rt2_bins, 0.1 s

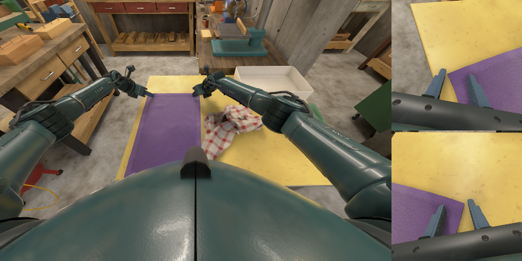R 705 -14 838, 54 35 -77, 48 -88 -6, 44. L 703 264 838, 52 -37 -77, -52 -85 6, 43. Base. Head 0 54. Camera 101 0 1323, 58 0 -81, 0 -100 0

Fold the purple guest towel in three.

0 127 129 128 129 128 128 168 127 127 128 127 128 128 168 128 128 128 128 128
